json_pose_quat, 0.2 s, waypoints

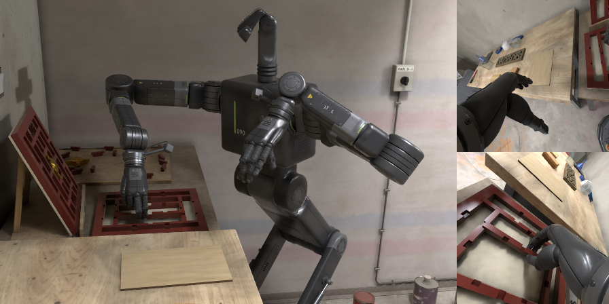R 447 -90 882, -4 -4 -100, 59 80 -6, 7, tips 15 35 124, 23 57 125, 6 57 126, -10 43 56, -22 42 50. L 338 255 1081, 0 0 -100, -100 0 0, 96, tips 15 12 123, 21 -106 124, 4 -106 125, -13 -107 122, -28 -104 102. Base. Camera 1240 1021 1497, -69 -66 -30, -70 72 2
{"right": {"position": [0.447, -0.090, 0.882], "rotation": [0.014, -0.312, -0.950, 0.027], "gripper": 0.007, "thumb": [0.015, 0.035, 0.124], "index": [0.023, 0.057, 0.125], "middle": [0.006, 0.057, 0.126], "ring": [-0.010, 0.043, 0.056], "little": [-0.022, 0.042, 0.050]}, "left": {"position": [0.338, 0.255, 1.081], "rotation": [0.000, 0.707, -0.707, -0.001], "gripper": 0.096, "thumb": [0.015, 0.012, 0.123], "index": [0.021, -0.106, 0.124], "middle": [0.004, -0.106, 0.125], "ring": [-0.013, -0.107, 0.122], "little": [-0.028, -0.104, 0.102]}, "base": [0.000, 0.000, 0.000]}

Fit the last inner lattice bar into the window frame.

{"right": {"position": [0.451, -0.085, 0.877], "rotation": [0.016, -0.314, -0.949, 0.013], "gripper": 0.000, "thumb": [0.015, 0.048, 0.120], "index": [0.022, 0.051, 0.123], "middle": [0.006, 0.051, 0.122], "ring": [-0.010, 0.044, 0.055], "little": [-0.021, 0.041, 0.051]}, "left": {"position": [0.339, 0.255, 1.081]}}
